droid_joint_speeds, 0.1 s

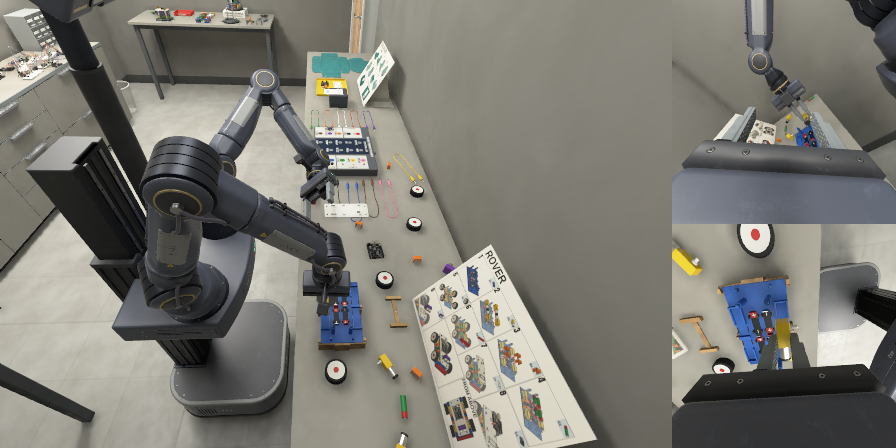R joints -24 26 -24 115 -8 43 -80, 404 -184 131, 0 8 -100, -100 4 1, 18. L joints 52 47 54 119 46 48 2, 388 37 264, 1 -100 0, -71 -1 -71, 80. Torso joints 524. Base. Camera 379 -607 853, 7 70 -71, 100 -5 4

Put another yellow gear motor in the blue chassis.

[0.05, 0.18, 0.02, 0.03, -0.07, -0.20, 0.02, 1.00, 0.00, 0.00, 0.00, 0.00, 0.00, 0.00, 0.00, 0.28, 0.000, 0.000, 0.000, 0.00]
